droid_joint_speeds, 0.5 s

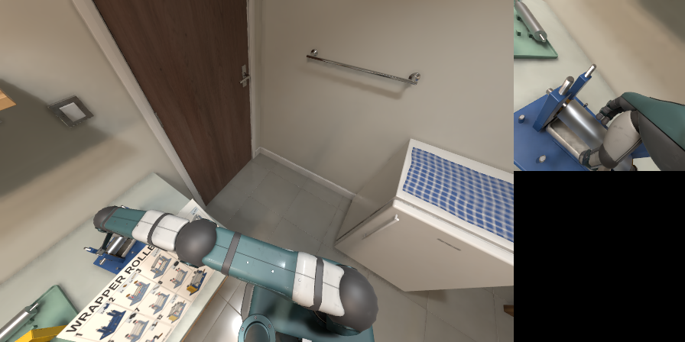R joints -86 74 40 32 0, 103 778 79, -1 -5 -100, 8 100 -5, 61, tips 15 8 124, 21 85 126, 4 84 125. Torso joints 660. Base. Camera 12 189 803, 59 13 -80, 21 -98 0

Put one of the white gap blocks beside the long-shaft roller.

[0.00, -0.15, 0.13, 0.02, 0.00, 0.60, -0.001, 0.027, 0.000, 0.000, -0.024, 0.000, 0.000, -0.024, 0.000, 0.000, 0.000, 0.000, 0.000]
